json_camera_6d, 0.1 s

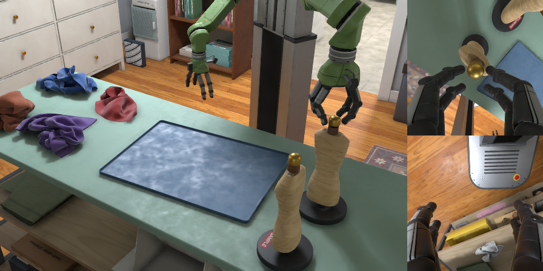R -19 -204 2061, 1 85 52, 50 45 -74, 126, tips 18 -74 147, 18 74 147, -18 74 147, -18 -74 147. L 318 -49 1151, 1 85 52, -100 6 -8, 34, tips 18 25 147, 18 -25 147, -18 -25 147, -18 25 147. Base. Camera 1627, -1 -85 -52
{"right": {"position": [-0.019, -0.204, 2.061], "rotation": [0.864, -0.272, 0.424, 0.503, 0.448, -0.739], "gripper": 0.126, "thumb": [0.018, -0.074, 0.147], "index": [0.018, 0.074, 0.147], "middle": [-0.018, 0.074, 0.147], "ring": [-0.018, -0.074, 0.147]}, "left": {"position": [0.318, -0.049, 1.151], "rotation": [0.098, 0.520, -0.848, -0.995, 0.056, -0.081], "gripper": 0.034, "thumb": [0.018, 0.025, 0.147], "index": [0.018, -0.025, 0.147], "middle": [-0.018, -0.025, 0.147], "ring": [-0.018, 0.025, 0.147]}, "base": [0.000, 0.000, 0.000]}

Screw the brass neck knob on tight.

{"right": {"position": [-0.019, -0.204, 2.061], "rotation": [0.864, -0.271, 0.424, 0.503, 0.448, -0.739], "gripper": 0.126, "thumb": [0.018, -0.074, 0.147], "index": [0.018, 0.074, 0.147], "middle": [-0.018, 0.074, 0.147], "ring": [-0.018, -0.074, 0.147]}, "left": {"position": [0.312, -0.048, 1.150], "rotation": [0.425, 0.471, -0.773, -0.905, 0.227, -0.359], "gripper": 0.035, "thumb": [0.018, 0.025, 0.147], "index": [0.018, -0.026, 0.147], "middle": [-0.018, -0.024, 0.146], "ring": [-0.018, 0.024, 0.147]}, "base": [0.000, 0.000, 0.000]}
